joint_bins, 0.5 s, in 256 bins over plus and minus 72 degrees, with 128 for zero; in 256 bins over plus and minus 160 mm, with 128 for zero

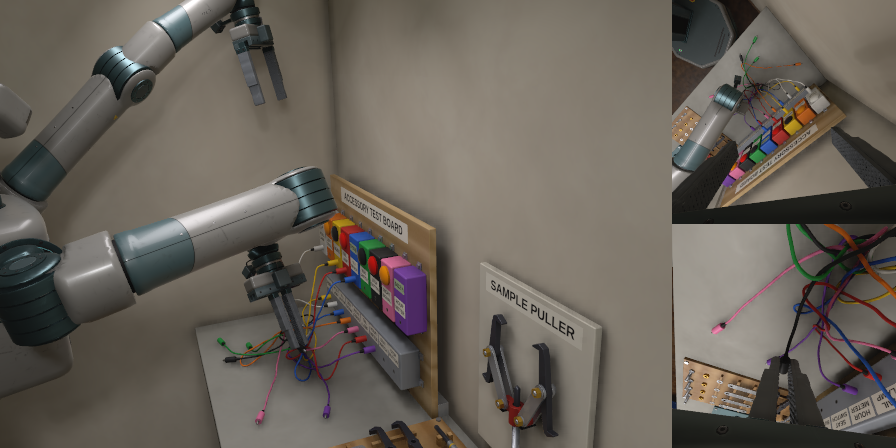R joints 102 13 -117 100 -86 96 -5, 564 -146 974, -1 -53 -85, 100 -2 0, 12. L joints 137 -16 136 26 57 111 127, 698 89 1486, 13 -19 -97, 82 57 0, 128. Torso joints 751. Base. Camera -49 -1100 1572, 59 76 -28, 78 -62 -6

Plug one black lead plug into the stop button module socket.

134 153 119 157 90 115 85 0 128 128 128 129 128 127 127 255 129 128 128 128
